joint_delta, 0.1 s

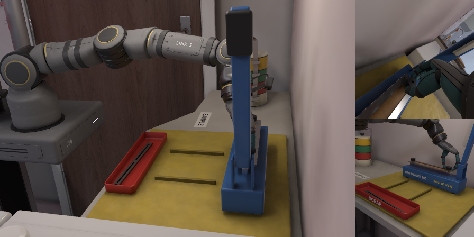R joints -13 76 -58 35 22 69 69, 658 -135 114, 0 0 -100, 21 -98 0, 27, tips 12 20 104, 18 60 105, 3 59 105. Torso joints 523. Base. Camera 716 -824 491, -26 89 -39, 97 25 -7

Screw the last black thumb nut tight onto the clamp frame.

R500500500500500500500503t500498500i500501500m500501500 B500500500
